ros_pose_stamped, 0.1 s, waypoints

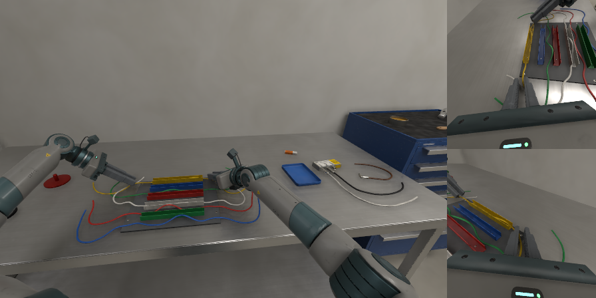R 673 470 878, 29 84 -45, 94 -33 0, 14. L 468 717 875, 59 -40 -70, -56 -83 0, 14. Camera 130 56 1336, 75 50 -44, 56 -83 0
right_pose: {position: {x: 0.6729, y: 0.4702, z: 0.8778}, orientation: {x: -0.696, y: -0.493, z: -0.426, w: 0.303}}
right_gripper: {position: 0.0141}
left_pose: {position: {x: 0.4684, y: 0.7170, z: 0.8754}, orientation: {x: 0.882, y: -0.266, z: 0.372, w: 0.115}}
left_gripper: {position: 0.0143}

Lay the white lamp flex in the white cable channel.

right_pose: {position: {x: 0.6727, y: 0.4694, z: 0.8735}, orientation: {x: -0.696, y: -0.493, z: -0.426, w: 0.302}}
right_gripper: {position: 0.0165}
left_pose: {position: {x: 0.4678, y: 0.7168, z: 0.8692}, orientation: {x: 0.884, y: -0.264, z: 0.368, w: 0.113}}
